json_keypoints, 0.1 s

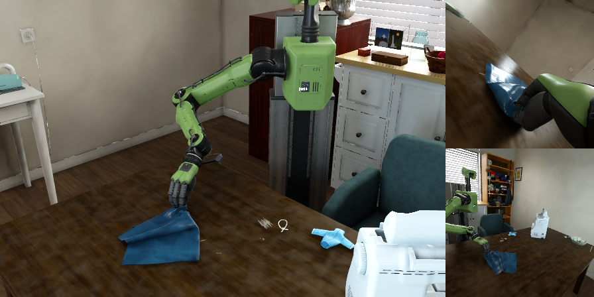R 464 -443 37, 34 -16 -93, 87 -32 37, 0, tips 18 45 121, 21 60 126, 4 55 124, -12 57 122. Camera 1775 -226 857, -90 -5 -42, -5 100 -2
{"arm": {"points": [423.3, -423.6, 147.9, 455.2, -439.4, 32.9, 472.6, -445.8, 40.3], "thumb": [18.0, 44.8, 120.9], "index": [20.8, 59.8, 125.5], "middle": [4.1, 55.3, 123.6], "ring": [-12.2, 56.8, 121.7]}}

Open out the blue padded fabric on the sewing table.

{"arm": {"points": [422.1, -423.9, 149.0, 443.5, -436.3, 29.8, 480.0, -449.5, 44.9], "thumb": [14.0, 25.8, 124.9], "index": [20.8, 65.8, 125.5], "middle": [4.1, 66.3, 125.6], "ring": [-12.2, 65.8, 121.7]}}
